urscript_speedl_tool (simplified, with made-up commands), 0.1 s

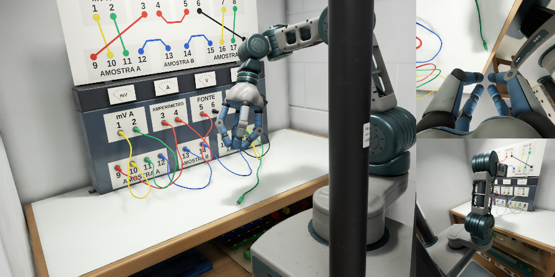R 46 272 864, -28 88 -39, 12 -37 -92, 20, tips 0 -19 157, 20 0 158, 0 20 158, -19 0 158. Base. Camera 441, -3 28 96, 99 10 0

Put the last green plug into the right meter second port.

speedl(in_tool([0.046, -0.049, 0.175, -0.14, 0.19, -0.61]), a=5)
rq_move(224)
set_thumb([0.000, 0.000, 0.000])
set_index([0.000, 0.000, 0.000])
set_middle([0.000, 0.000, 0.000])
set_ring([0.000, 0.000, 0.000])
set_base([0.000, 0.000, 0.00])
